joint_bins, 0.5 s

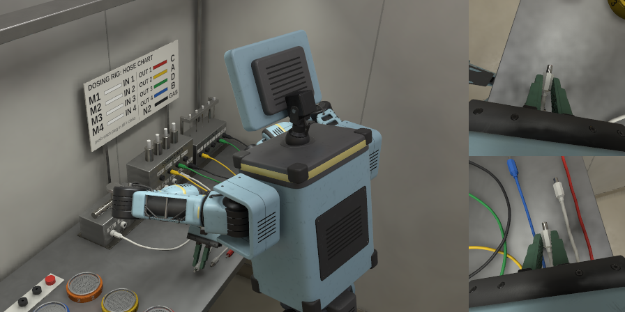R joints 99 44 -112 117 60 -97 154, 406 -294 49, 13 -49 -86, -97 -24 0, 15. L joints 98 32 -117 132 -98 96 36, 229 217 43, -19 46 -87, 93 37 0, 15. Torso joints 488. Base. Camera -715 1054 1218, 60 -62 -51, -70 -71 4

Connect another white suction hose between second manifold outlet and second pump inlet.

148 120 129 131 124 137 76 0 152 129 131 129 124 140 61 0 128 128 128 128
